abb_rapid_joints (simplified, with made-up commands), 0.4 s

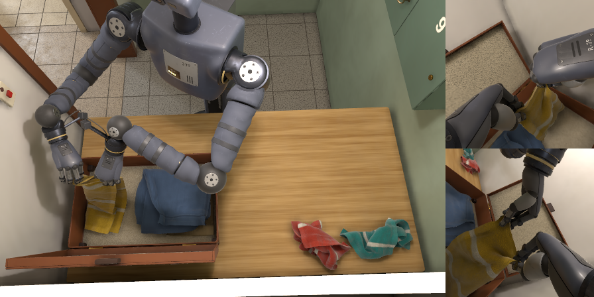R joints 27 34 -13 112 66 -68 -47, 565 -168 297, 51 15 -85, 28 91 32, 0, tips 17 39 124, 21 54 126, 5 53 127, -12 47 122, -28 49 109. L joints 70 7 -76 105 30 -101 95, 513 -85 294, 10 -18 -98, -98 -17 -7, 0, tips 15 -42 124, 22 -56 127, 3 -49 126, -12 -47 121, -28 -49 109. Torso joints 804. Base. Camera 607 429 1402, -30 -18 -94, -47 88 -2
T_ROB_R: MoveAbsJ [27.0,33.8,-12.9,111.8,66.3,-67.7,-47.3], v10, fine, tool0;
T_ROB_R: g_MoveTo 0.0;
T_ROB_R: Set_thumb [16.8,38.6,124.4];
T_ROB_R: Set_index [21.0,53.6,126.5];
T_ROB_R: Set_middle [5.2,53.5,126.8];
T_ROB_R: Set_ring [-12.5,47.3,121.8];
T_ROB_R: Set_little [-27.6,49.1,108.7];
T_ROB_L: MoveAbsJ [70.0,7.3,-75.6,104.6,29.8,-100.8,95.3], v10, fine, tool0;
T_ROB_L: g_MoveTo 0.0;
T_ROB_L: Set_thumb [14.9,-42.5,123.7];
T_ROB_L: Set_index [22.1,-55.9,127.2];
T_ROB_L: Set_middle [3.0,-49.2,126.3];
T_ROB_L: Set_ring [-12.0,-47.3,121.1];
T_ROB_L: Set_little [-28.0,-49.0,109.3];
Set_torso [803.5];
Set_base [0.0,0.0,0.0];

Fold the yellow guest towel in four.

T_ROB_R: MoveAbsJ [20.8,36.0,-9.9,115.3,66.8,-67.6,-47.8], v100, fine, tool0;
T_ROB_R: Set_thumb [21.9,82.3,97.2];
T_ROB_R: Set_index [18.6,25.6,112.1];
T_ROB_R: Set_middle [5.0,37.4,117.7];
T_ROB_R: Set_ring [-12.3,46.9,121.1];
T_ROB_L: MoveAbsJ [68.2,5.5,-78.9,106.5,28.0,-102.2,99.1], v100, fine, tool0;
T_ROB_L: Set_thumb [22.0,-84.5,96.4];
T_ROB_L: Set_index [18.0,-23.8,111.7];
T_ROB_L: Set_middle [5.7,-34.1,117.3];
Set_torso [804.4];
Set_base [-0.1,0.0,0.0];
